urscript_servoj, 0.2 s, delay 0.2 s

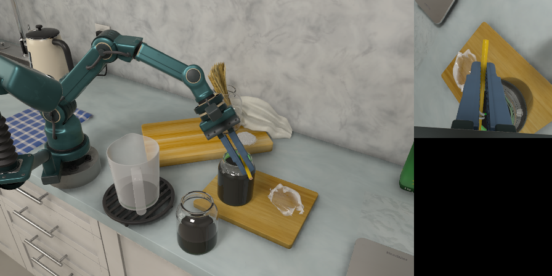R joints 20 37 78 -30 33 -80, 415 -256 148, 43 -45 -78, -87 4 -50, 6. Camera 189 -869 657, 18 81 -55, 98 -21 1
servoj([0.3504, 0.6449, 1.3644, -0.5204, 0.5770, -1.4000])
rq_move(236)

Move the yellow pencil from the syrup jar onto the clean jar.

servoj([0.3415, 0.6331, 0.9952, -0.3515, 0.9276, -1.6239])
rq_move(255)
